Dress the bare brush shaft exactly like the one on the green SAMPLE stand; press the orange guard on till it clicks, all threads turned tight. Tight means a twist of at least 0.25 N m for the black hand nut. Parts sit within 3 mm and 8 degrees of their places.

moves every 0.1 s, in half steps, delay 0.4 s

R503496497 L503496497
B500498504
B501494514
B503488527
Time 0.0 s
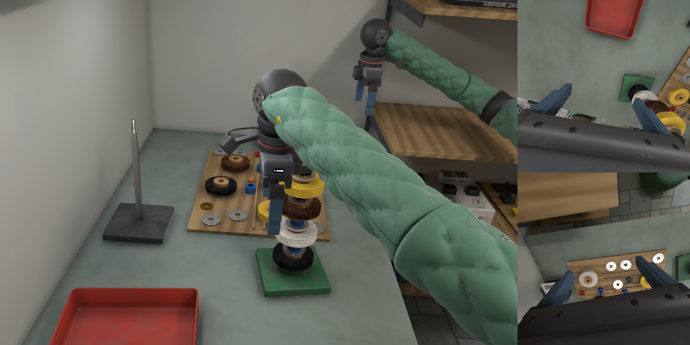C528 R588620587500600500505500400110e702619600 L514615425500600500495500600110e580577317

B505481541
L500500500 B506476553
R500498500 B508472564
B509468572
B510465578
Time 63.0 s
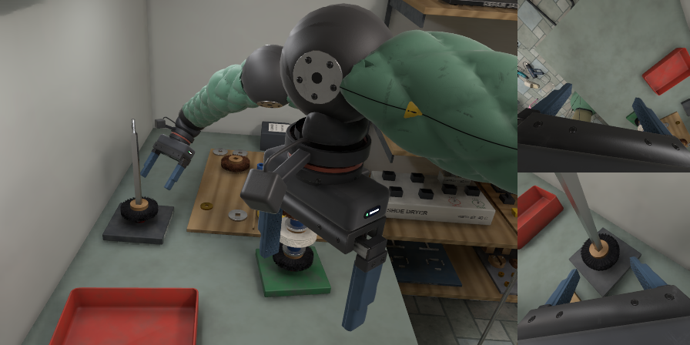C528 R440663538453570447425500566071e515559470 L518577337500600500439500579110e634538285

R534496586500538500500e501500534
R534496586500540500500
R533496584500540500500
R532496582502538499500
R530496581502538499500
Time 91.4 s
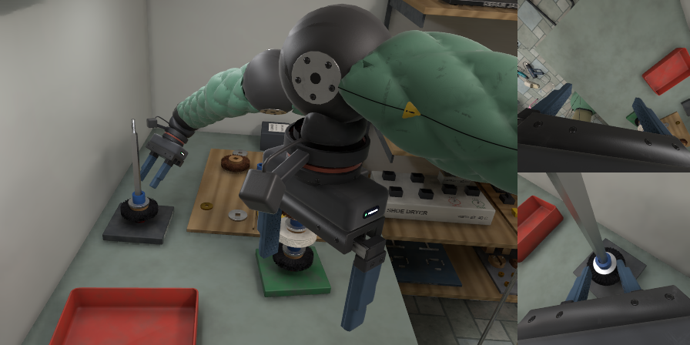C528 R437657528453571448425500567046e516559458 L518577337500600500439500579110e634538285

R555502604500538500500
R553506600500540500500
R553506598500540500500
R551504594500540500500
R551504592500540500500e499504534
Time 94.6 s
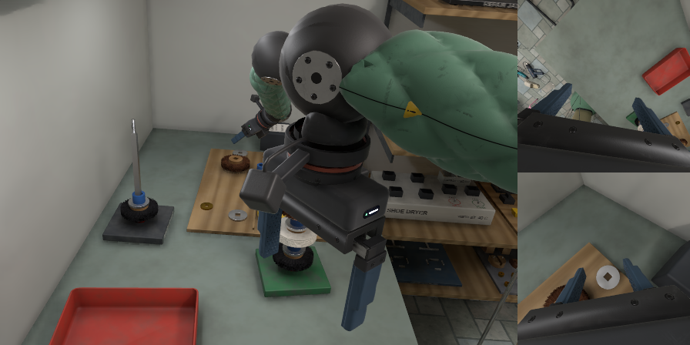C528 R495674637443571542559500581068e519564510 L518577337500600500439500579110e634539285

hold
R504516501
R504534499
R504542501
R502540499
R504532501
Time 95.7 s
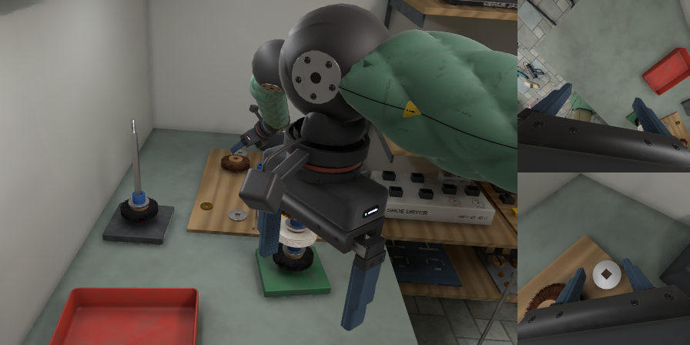C528 R494685637443571542559500581068e520571514 L518577337500600500439500579110e634539285

Re498512494
R502496499500500500460
R502496499500500500460
R502496499500500500460
R504496499500500500460
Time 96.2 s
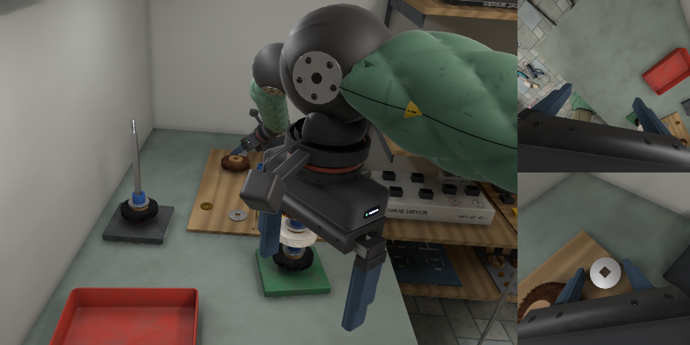C528 R494688637443571542559500581068e520572514 L518577337500600500439500579110e634539285

R504496499500500500490
R503496501500500500490
R503488501500500500490
R502476499
R504458499
R504444499
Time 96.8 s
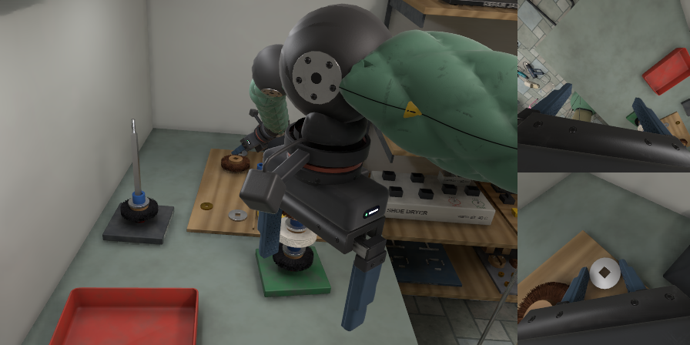C528 R494688637443571542559500581054e519572514 L518577337500600500439500579110e634539285

R504440499
R502450499
R503466501
R503482501
hold
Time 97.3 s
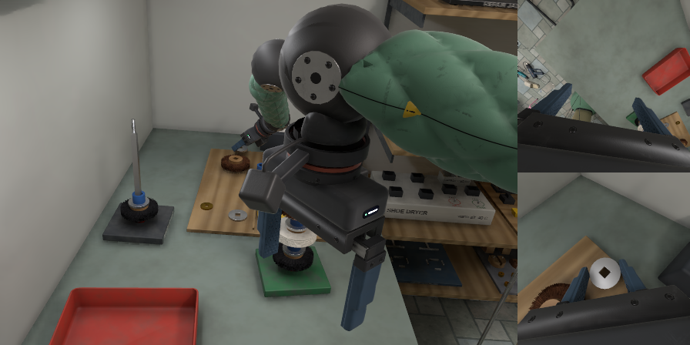C528 R494679636443571541559500581054e519566511 L518577337500600500439500579110e634539285

hold
R502496499
R501484497
R501460496501496502500
R495436485501492502500
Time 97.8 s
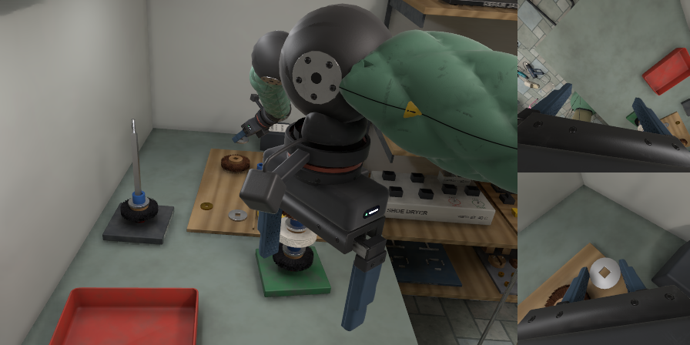C528 R494674637443571542559500581054e519564510 L518577338500600500439500579110e633539285

R488418472500486500500
R475410452500478500500
R465412434500474500500
R457422419500470500500e494468432
R453430413500468500500e495474436
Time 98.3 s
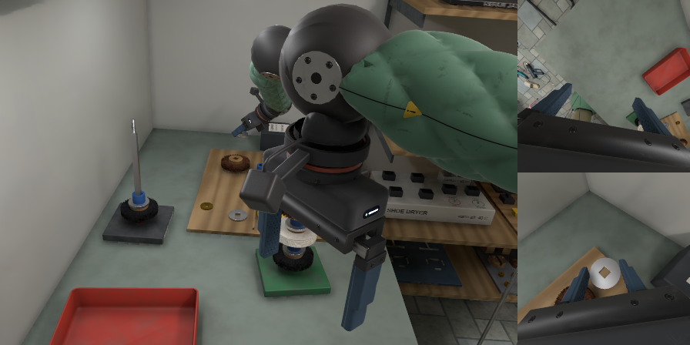C528 R492663634441571539554500584054e518558505 L518577337500600500439500579110e634539285

R452438409498466501500e497476436
R452438409498466501500e499474443
R451440407498464501500
R451438407501462502500
R451438407500460500500
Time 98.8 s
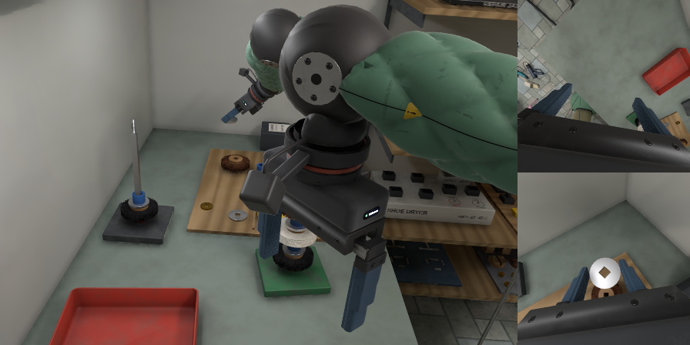C528 R481644613433571522530499595054e518548490 L518577337500600500439500579110e633539285

R451438407500460500500
R449436406498460501500
R450438405498460501500
R454438408500460500500
R453436406501460502500
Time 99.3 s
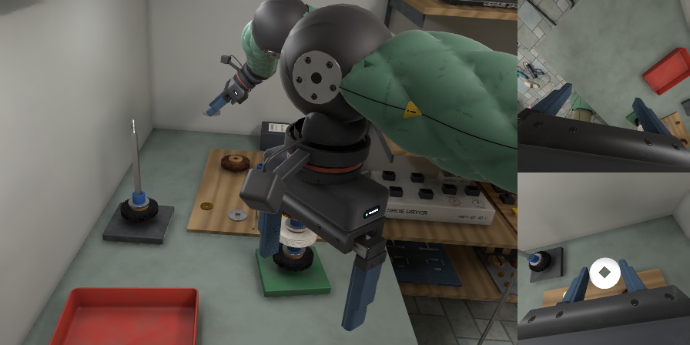C528 R468629589430571499497499600054e519540476 L518577337500600500439500579110e634539285

R453438406499460503500
R454438408498462501500
R451438407500462500500
R454438408500464500500e509486470
R453442406498466501500
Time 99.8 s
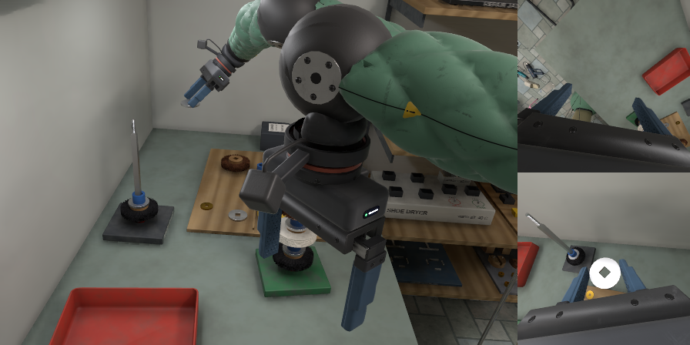C528 R456616568433571477466499594054e521534467 L518577337500600500439500579110e634539285

R452448404498468501500
R452458402500472500500
R449470401500474500500
R455488412500478500500e498516475
R461506423499482503500
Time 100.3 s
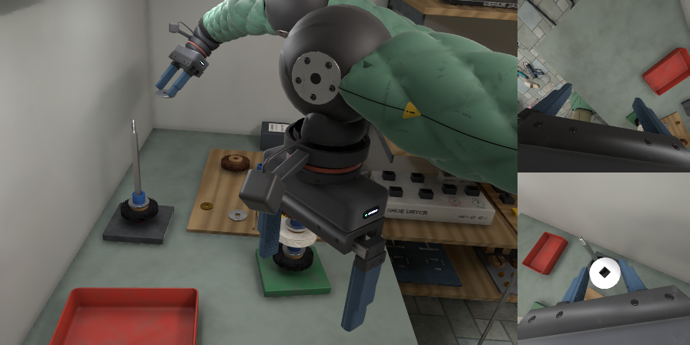C528 R442601541445571455436500577054e525527457 L518577337500600500439500579110e634539285

R472522444499490503500
R483536463500496500500
R493536479500498500500
R500528494
R504516501
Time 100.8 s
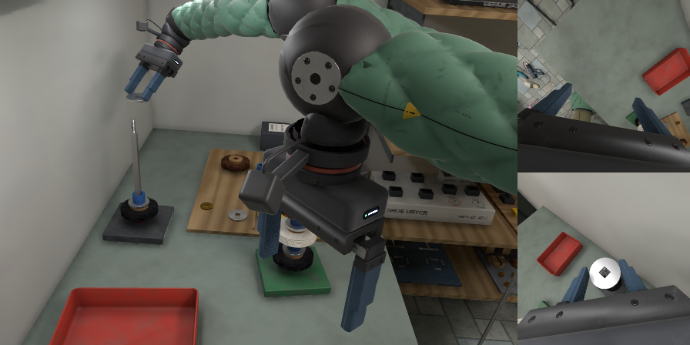C528 R430600520454571446424500565054e525529449 L518577337500600500439500579110e633538286

R504504501
hold
hold
hold
hold
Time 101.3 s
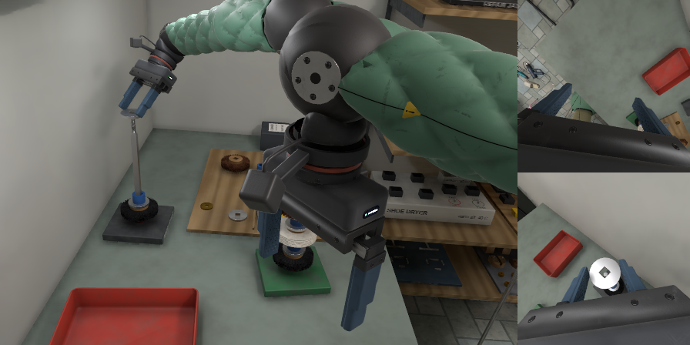C528 R429607518455571446423500564054e524533448 L518577337500600500439500579110e634538285

hold
R504496501
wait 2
R504494501
hold
R504496501
R504504499
R504514499
R504520501
R503522501
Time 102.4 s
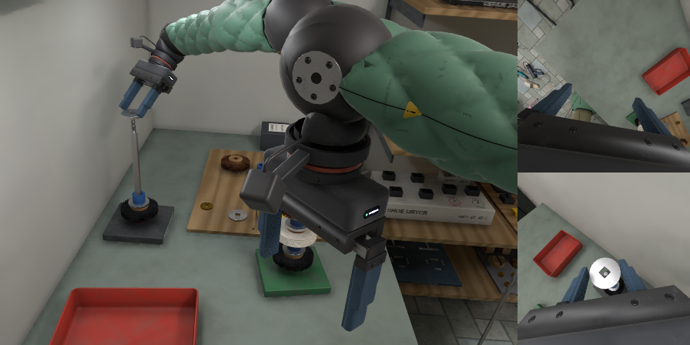C528 R429607518455571446423500564054e524533448 L518577337500600500439500579110e634538285

R503526501
R504532501
R504534501e490530508
R504532499
R504530499
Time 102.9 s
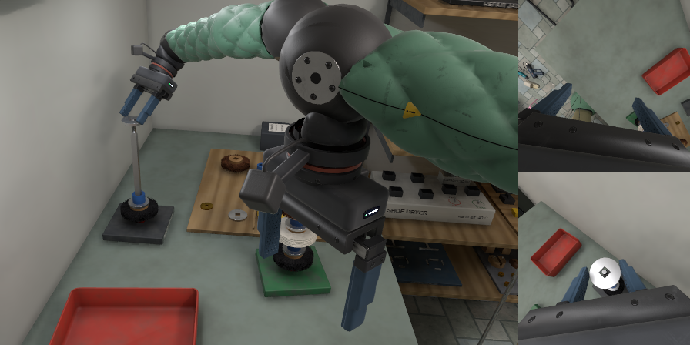C528 R429612518455570446423500564054e523535448 L518577337500600500439500579110e634538285

R504534501
R504546501
R504562499
R502578499
R502590499e484564516
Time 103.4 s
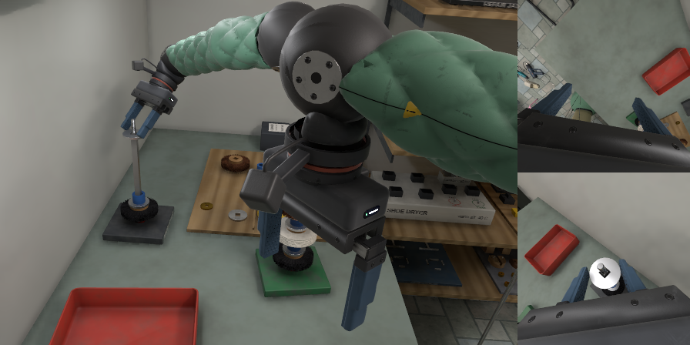C528 R429623518455571446423500564054e521541449 L518577337500600500439500579110e634538285

R504590501
R504588501
R504578501
R504566499
R504552499
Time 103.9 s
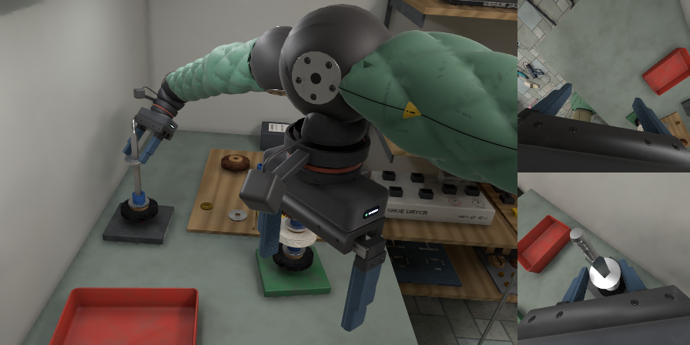C528 R429644518455570445423500564054e518552452 L518577337500600500439500579110e633539286

R504542501
R504528501
R503518501
hold
hold
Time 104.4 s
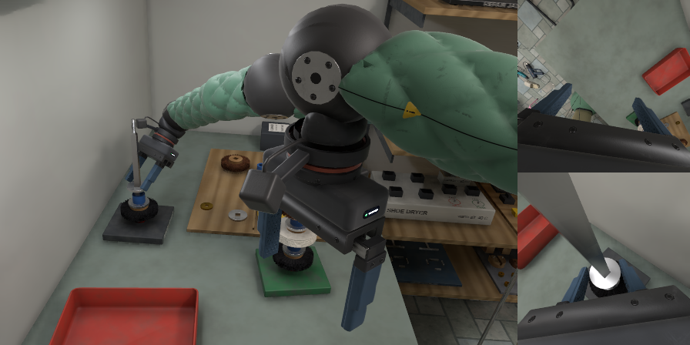C528 R429660518455571446423500564054e517562453 L518577337500600500439500579110e634538285

hold
R504498499500500500513
hold
hold
hold
R508486506e499502509
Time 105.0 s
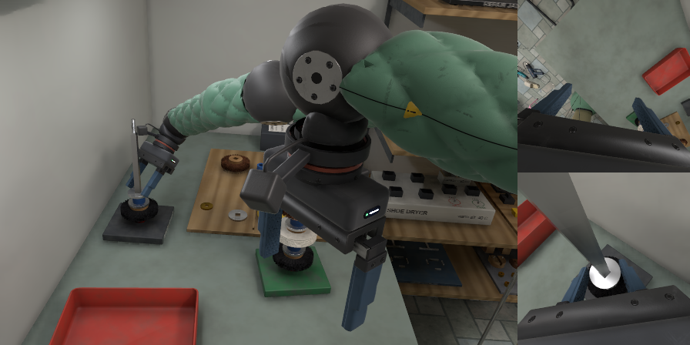C528 R429664518454570446423500564054e516566454 L518577337500600500439500579110e634539285

R519470517
R531452534
R541440545
R553438556500504500540
R564448565500512500540
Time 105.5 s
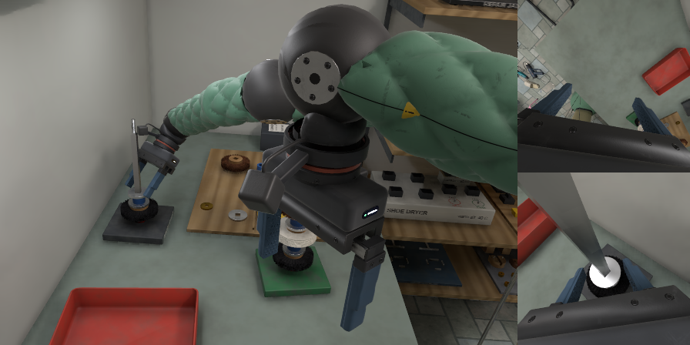C528 R430663519454570446423500564067e516565454 L518577337500600500439500579110e634539285

R575464569500518500540e501482515
R582478573500524500540e500482519
R585490576500526500520
R585500576500528500500
R587506574499530498500
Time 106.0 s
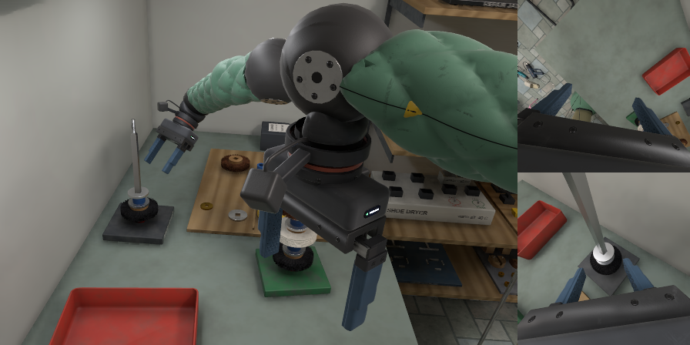C528 R444650534451571449428500570090e517555458 L518577337500600500439500579110e634539285

R586506572500532500500
R587506574500532500500
R587508574500534500500
R589508575500536500500
R589508575500536500500
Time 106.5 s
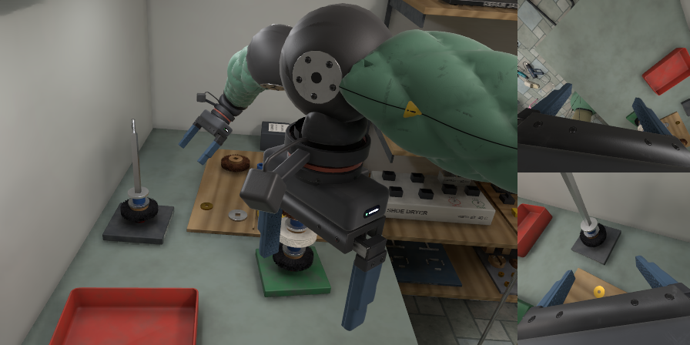C528 R463650551440571462446500584110e517552463 L518577337500600500439500579110e634539285

R589506573499536498500
R587506576499536498500
R590506577502536499500
R592508576502538499500
R589508573500536500500
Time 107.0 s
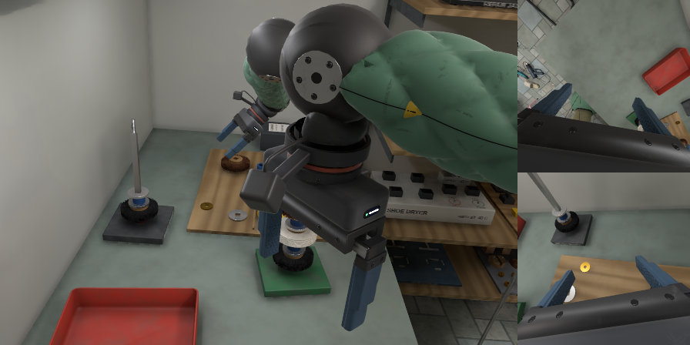C528 R487653572431570484478500597110e516551474 L518577337500600500439500579110e634539285

R590508577500536500500
R590508577500534500500
R589508575500532500500
R589510575500530500500
R583516569500526500500
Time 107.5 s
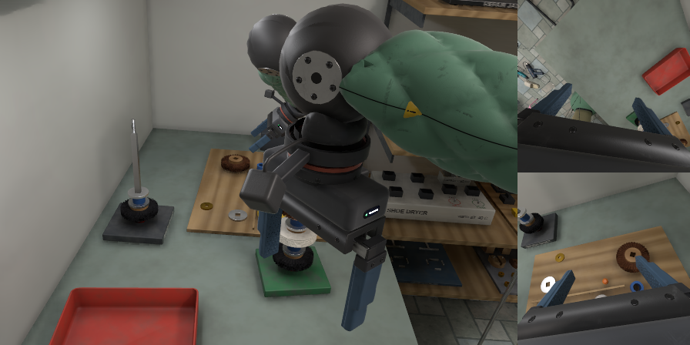C528 R507656590429571505507500600110e517551484 L518577337500600500439500579110e633539286

R576524563502524499500
R564534550502520499500
R544538536500514500500
R531542523500510500500
R517536513500506500500
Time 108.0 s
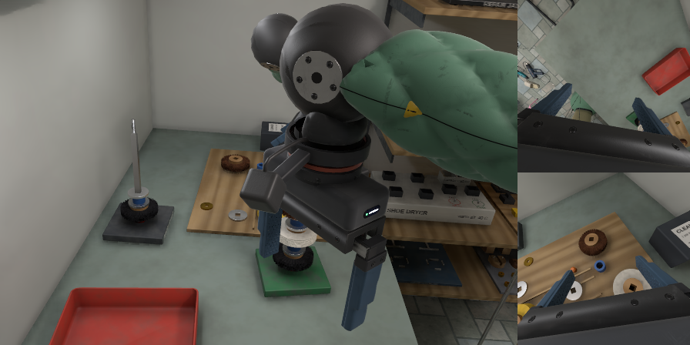C528 R531660610433571524534500594110e519555504 L518577337500600500439500579110e633539285

R510528505
R505516502
R504506501
hold
hold
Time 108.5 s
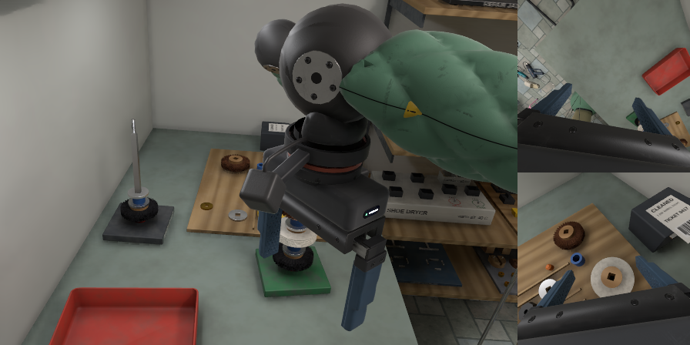C528 R537670616436571530542500591110e520559512 L518577337500600500439500579110e633539285

hold
R506516504
R509534508e500522513
R509542508e501526515
R503540503
R504534501
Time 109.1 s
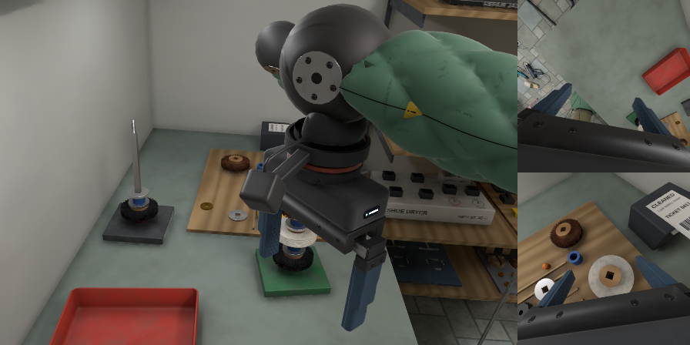C528 R538672616436571530542500591110e521560514 L518577337500600500439500579110e633539285

R502524499
R504516499
R504510499
R504504499
hold
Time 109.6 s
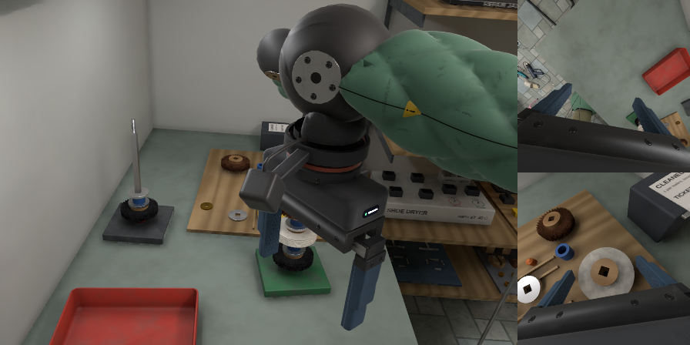C528 R538683618436571530542500591110e522565519 L518577338500600500439500579110e633539285

hold
R503496501500500500460
R503496501500500500460
R503496501500500500460
R502496499500500500460
R502496499500500500490
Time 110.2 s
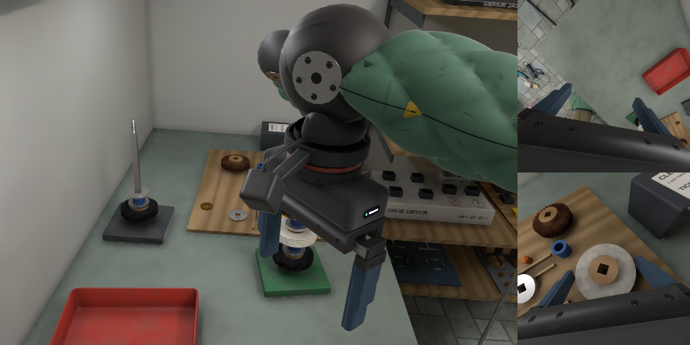C528 R538685618436571530542500591110e522566521 L518577337500600500439500579110e633539285

R504496499500500500490
R504488499500500500490
R502476499
R502460499
R504446499
R502440499501500502500
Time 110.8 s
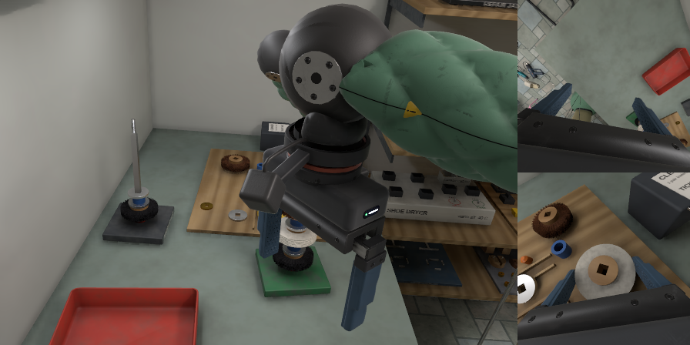C528 R539685618436571530542500591099e522566520 L518577337500600500439500579110e633539285

R502448499
R503466501
R503482501
hold
hold
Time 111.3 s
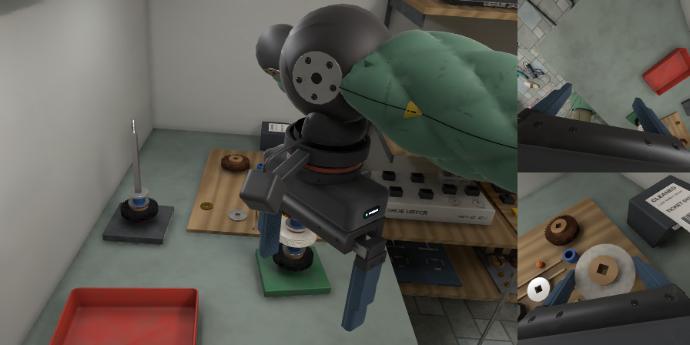C528 R538674617436571530542500591099e521562516 L518577337500600500439500579110e633539285

hold
R499472498500498500500
R496446493500496500500
R483424481500494500500
R471416470500490500500e486472429
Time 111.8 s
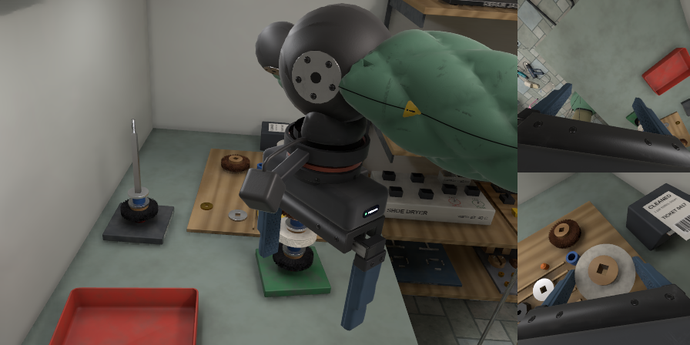C528 R539671618436571530542500591099e521560515 L518577337500600500439500579110e633539285

R450414454500486500500
R440422442501486502500
R429430434501484502500
R423436431500482500500
R423440429500480500500
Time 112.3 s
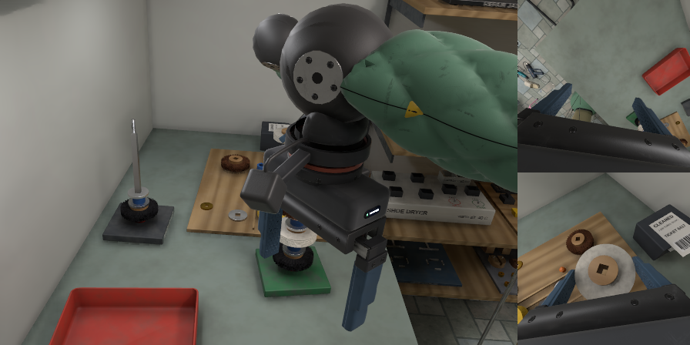C528 R532654612434571525536500593099e518553502 L518577337500600500439500579110e633539285

R425444429500480500500e502478413
R425444429501480502500e504480414
R422444427500478500500e507480417
R422442427498478501500
R420440428498478501500
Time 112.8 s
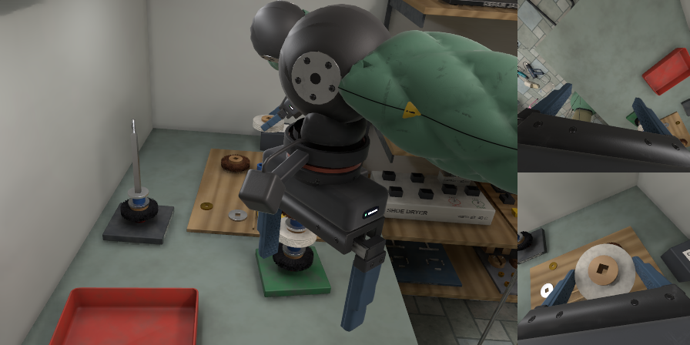C528 R512639594431571515521500598099e518543480 L518577337500600500439500579110e633539286

R422442427501478502500
R424444427501478502500
R425444431500478500500
R423442429500478500500
R423442429500478500500
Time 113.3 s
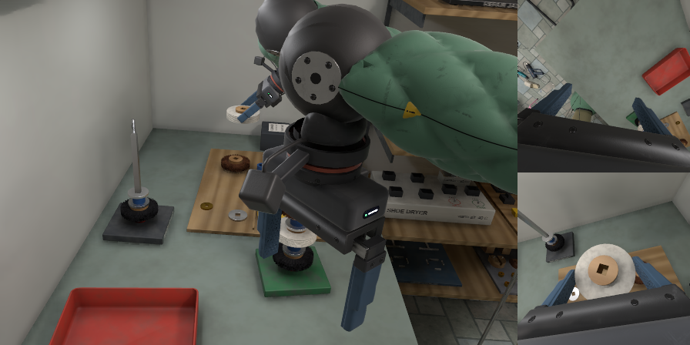C528 R491625575430571501501500600099e521536461 L518577337500600500439500579110e633539286

R425442429499478503500
R425442429499478503500
R424442427500480500500
R427444428500482500500
R424444427501480502500
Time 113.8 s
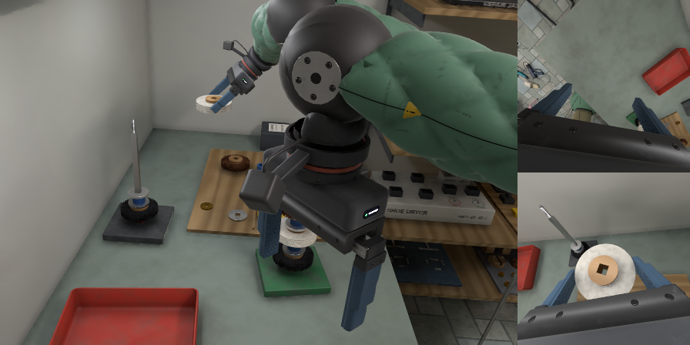C528 R471612557431571487482500598099e525529448 L518577337500600500439500579110e633539286

R422450427501482502500
R420456426500482500500
R421466425500484500500
R425478429499486503500
R433496434499490503500
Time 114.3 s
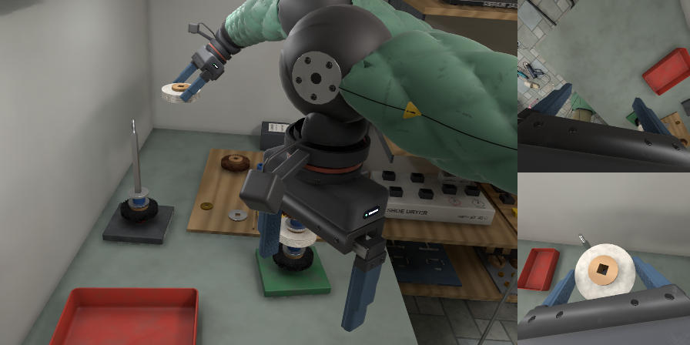C528 R450599538434571476465500594099e529526438 L518577337500600500439500579110e633539286

R446514447501492502500
R462530462500496500500
R481538481e487534500
R494534494
R502522499
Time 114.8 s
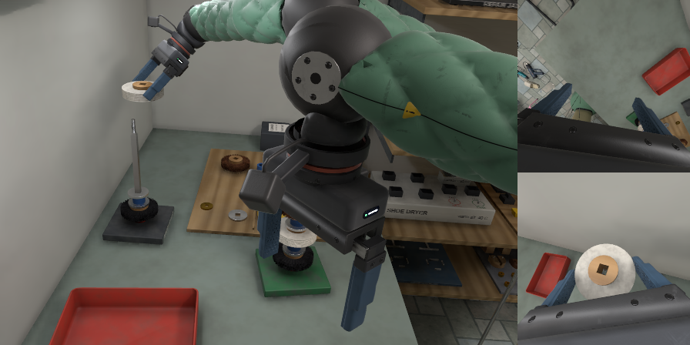C528 R432597521437571468455500589099e530529433 L518577337500600500439500579110e633538286

R506508500
hold
R504496499
hold
hold
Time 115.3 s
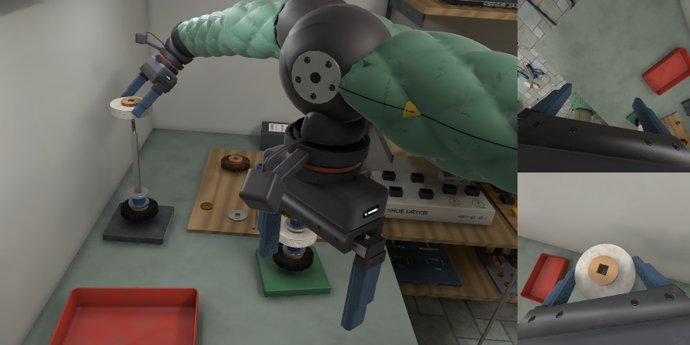C528 R428605518437571468455500589099e529532433 L518577337500600500439500579110e633538286

hold
R504504501
R504514501
R504522501
R504526501
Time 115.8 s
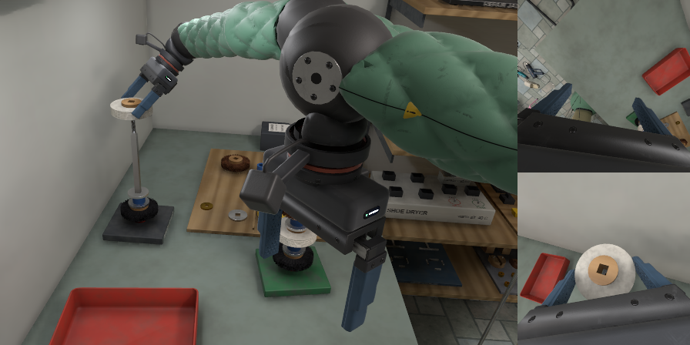C528 R428605518437571468455500589099e529533433 L518577337500600500439500579110e633538286

R504530501
R504534499
R504534499
R504534499
R504538501
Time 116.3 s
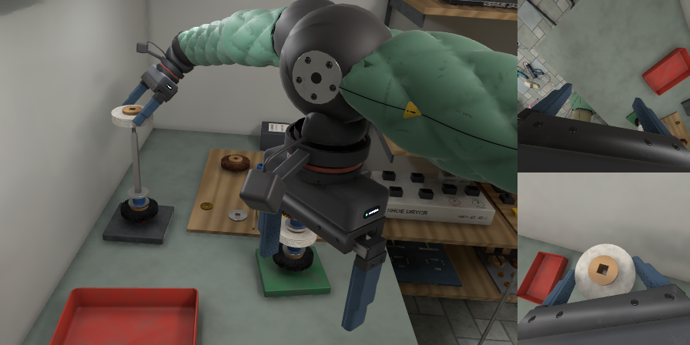C528 R429612518437571468455500589099e527536433 L518577337500600500439500579110e633538286

R503544501
R502564499
R504584499e482558510
R504594501
R504598501
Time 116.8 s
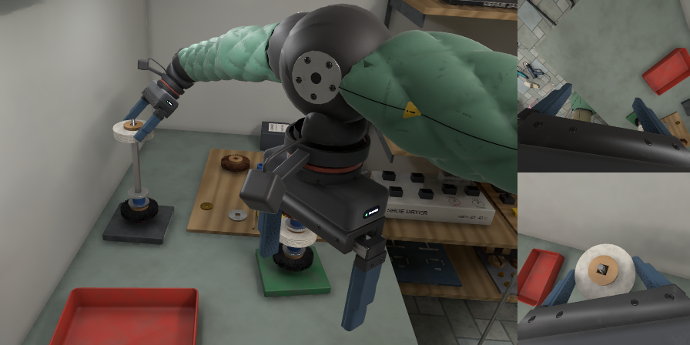C528 R428622518437571468455500589099e525542434 L518577337500600500439500579110e633538286

R504590501
R504578499
R504560499
R504548501
R504534501
